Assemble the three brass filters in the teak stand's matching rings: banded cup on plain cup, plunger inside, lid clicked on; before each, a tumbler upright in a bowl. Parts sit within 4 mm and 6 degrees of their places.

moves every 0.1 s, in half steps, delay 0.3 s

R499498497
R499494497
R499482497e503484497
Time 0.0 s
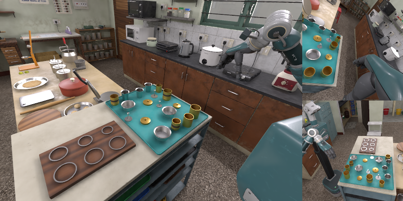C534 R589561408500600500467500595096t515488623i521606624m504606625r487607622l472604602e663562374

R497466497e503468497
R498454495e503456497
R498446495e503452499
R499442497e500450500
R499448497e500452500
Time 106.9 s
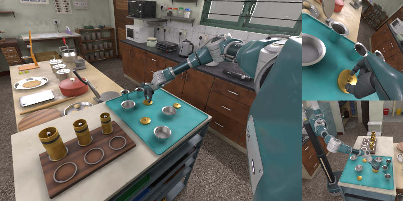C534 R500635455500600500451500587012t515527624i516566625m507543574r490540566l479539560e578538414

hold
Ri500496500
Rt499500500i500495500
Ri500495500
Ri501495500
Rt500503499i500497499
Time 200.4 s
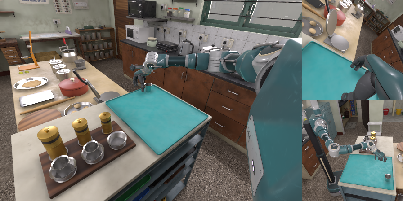C534 R488612461500600499449500586070t515504624i524589625m506589625r490540566l478539559e579552411

R535516594502518501500
R532514591503516499500
R527512571503512499500
R520508547502510501500
R511502522
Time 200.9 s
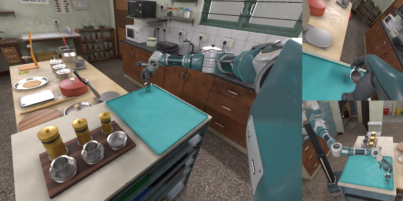C534 R498617487500600500463500593070t515504624i524589625m506589625r490540566l478539559e570554410

hold
hold
hold
hold
hold
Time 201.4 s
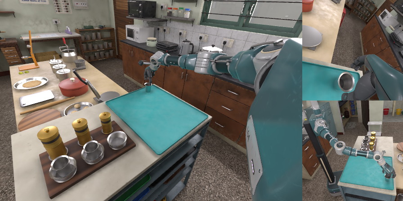C534 R501619494499600500467500594070t515504624i524589625m506589625r490540566l478539559e565555410

R502496494
hold
R503496493
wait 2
R502496496
R501506498
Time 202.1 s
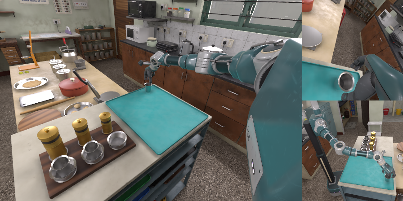C534 R501619494499600500467499594070t515504624i524589625m506589625r490540566l478539559e565555410

R501524498
R501536498499500497500
R502536496
R502524496
R504510495
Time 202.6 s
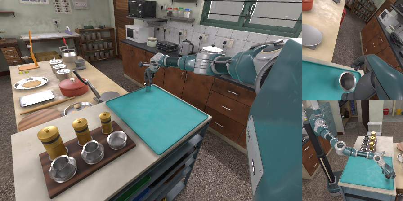C534 R501624494500600500467500594070t515504624i524589625m506589625r490540566l478539559e562556409

hold
hold
hold
Rt500502500i500497500m500497500
Rt500505500i500495500m500495500
hold
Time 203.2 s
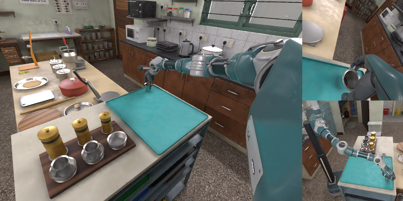C534 R501627495501600500467501594070t515504624i524589625m506589625r490540566l478539559e559558408

Rt500504500i500495500m500495500
Rt500504500i500495500m500495500
Rt500504500i500495500m500495500
Rt500504500i500495500m500495500
Rt500504500i500495500m500495500
Rt500504500i500495500m500495500
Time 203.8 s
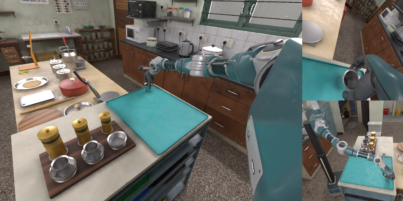C534 R501627495501600500467501594056t515510624i524581625m506581626r490540566l478539559e559558408

Rt500504500i500495500m500495500
Rt500504500i500495500m500495500
Rt500499500i500499500m500494500
Rt500504499i499498499m500499499
Rt500510499i499497499m500498499r500501498l501500498
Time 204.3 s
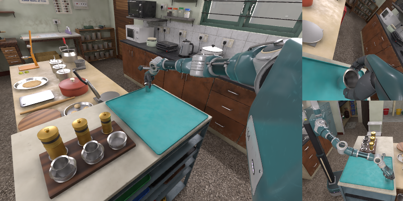C534 R501627495501600500467501594044t515515625i524574626m506574626r490540566l478539559e559558408

Rt501514498i499495499m500497498r500500497
Rm500495498r500500497l501500497
R503494493i499492499m500493498r500500497
R503476493501498503500r500500497l501500498
R501458487501494503500r500500497l500500498
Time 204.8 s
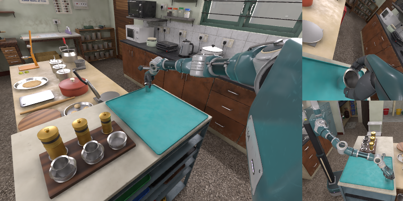C534 R501627495501600500467501594041t515517624i524574625m506573625r490540563l479539557e559558408

R492456456501488503500
R484466418500480500500i500493499m500495499r500500497l500500498
R480476395500478500500
R476480389500480500500r500501498l500501498
R475484386498478499500
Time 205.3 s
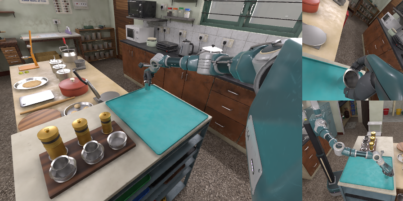C534 R498620486500600501458499591041t515517624i524573625m506573625r490540560l479539554e572554411

R472486387498476499500
R474486388498476499500m500494498r499501499l500501499
R474484388498476499500
R473484390499476502500
R473484390499476502500r500501499l500501499
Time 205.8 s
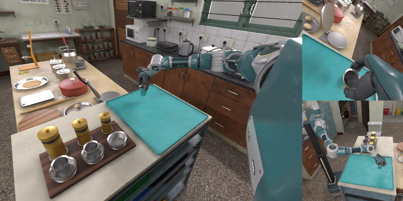C534 R491615457500600501441499580041t515517624i524573625m506573625r490541558l478541552e584551411

R474484388498476499500
R474484388498476499500
R473484390500476500500
R473484390500476500500
R473484390498476499500
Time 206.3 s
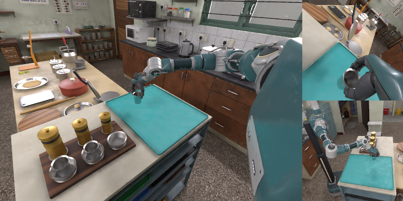C534 R483611428499600500424499565041t515517624i524573625m506573625r490542556l478542551e585551411

R473486390498476499500
R473484390500476500500
R473484390500476500500
R473484390500476500500
R475486391500478500500
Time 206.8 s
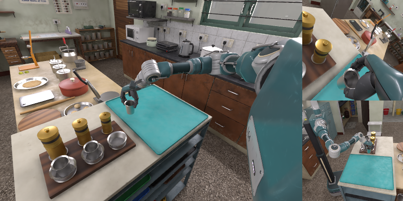C534 R475608398500600500412499547041t515517624i524573625m506572625r490542556l478542551e577555410

R475496393500476500500
R475510397500474500500
R483526426500478500500
R491536459499484502500
R498528484
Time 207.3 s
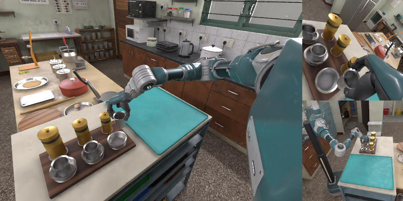C534 R468607370500600500403500526041t515517624i524573625m506572625r490542556l478542551e563563406

R502510494500496500500
hold
R501498498500500500500
Re503506497
hold
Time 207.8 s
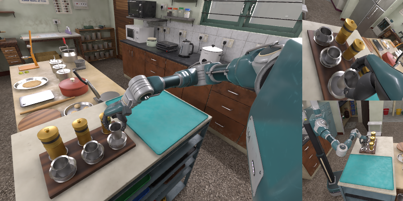C534 R466612365500600500402499518041t515517624i524573625m506572625r490542556l478542551e561566405

R501504498499500502500
R499512502500500506500
R499520502501500509500
R500526500
R501532498
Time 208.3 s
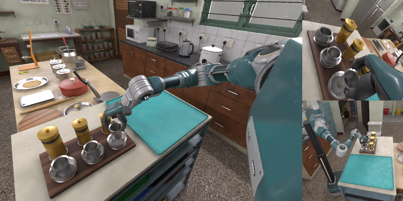C534 R466614365498600500402498518041t515517624i524573625m506572625r490542556l478542551e562567404

R500534496
R500532496
R502524496
R501514498
hold
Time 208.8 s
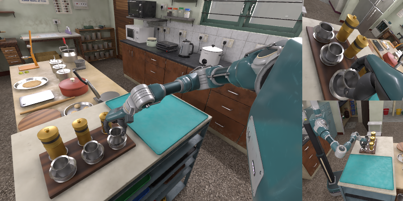C534 R466622366495600500402495518041t515517624i524573625m506572625r490542556l478542551e564570403

hold
hold
hold
R501500498
R502500501
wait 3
R501502498t501506499i499496499m500497499
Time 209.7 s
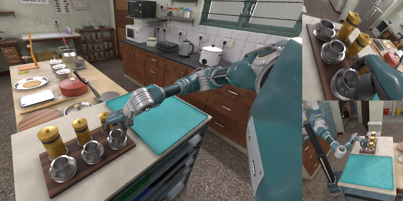C534 R466624366495600500402495518041t515517624i524573625m506572625r490542556l478542551e564571402

Rt500501500i500499500m500499500
R502502496t500499500i500501500m500501500
R502502496t500499500i500502500m500502500
Rt500498500i500503500m500503500
Rt500497500i500503500m500503500
Rt500493500i500509500m500509500r500499502l500499501
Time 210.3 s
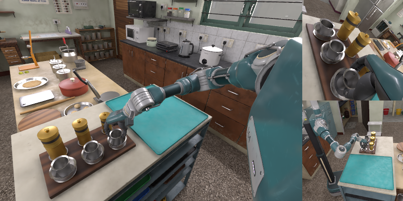C534 R466624366495600500402495518043t516515624i524574625m506573625r490542556l478542551e564571402

R502496496t500488500i500514500m500514500r500498506l501498505
R501478498i499513500m500513500l500498503
R501456498501500498500t500495500i499507500l501498505
R501432498500500496500r500500502l501499504
R499414497500500496500r500500502
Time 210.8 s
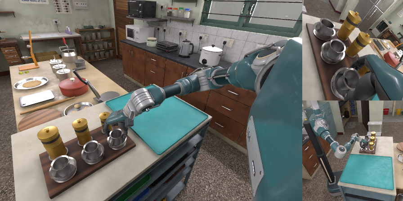C534 R466624366495600500402495518065t515506624i524586626m506586625r490540560l478540554e564570403

R499404497500500496500r500500502
R502408496500500496500r500500502l500500502
R502428496502500496500r500500502
R501450498
R501474498501500498500
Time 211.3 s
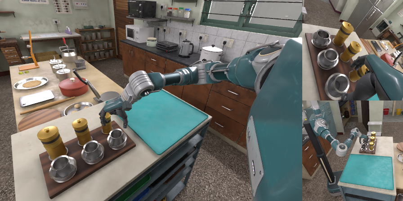C534 R466603366498600500402498518073t515503624i524591626m506591625r490540564l479539558e560562406

hold
hold
hold
hold
hold
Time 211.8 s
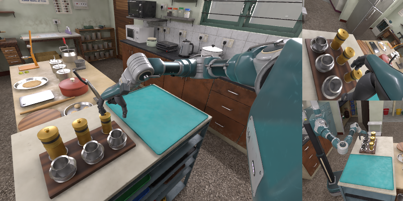C534 R466594366500600500402500518073t515503624i524591626m506591625r490540566l479539560e558559407

hold
hold
hold
hold
hold
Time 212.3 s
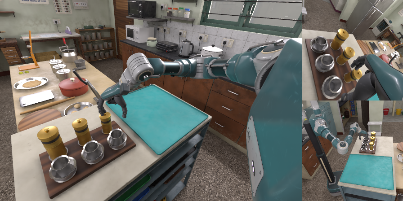C534 R466594366500600500402500518073t515503624i524591626m506591625r490540566l479539560e558559407

hold
hold
hold
hold
hold
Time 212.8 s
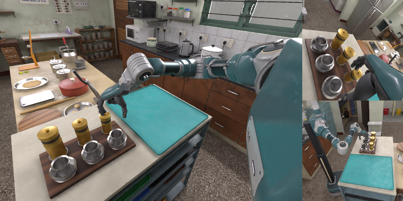C534 R466594366500600500402500518073t515503624i524591626m506591625r490540566l479539560e558559407

done
